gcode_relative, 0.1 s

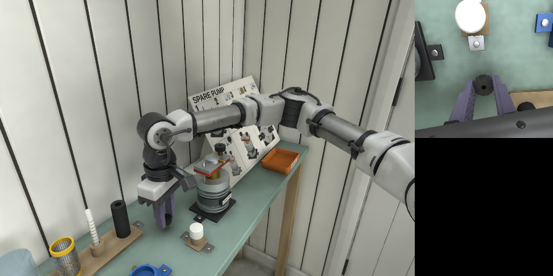R 686 238 36, 1 0 -100, -37 93 0, 27. Camera 276 469 445, 68 -61 -41, -67 -74 -2

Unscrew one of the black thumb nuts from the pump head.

G91 G1 X-0.1 Y-0.2 Z-2.4 A0.0 B0.0 C0.0 S15.6
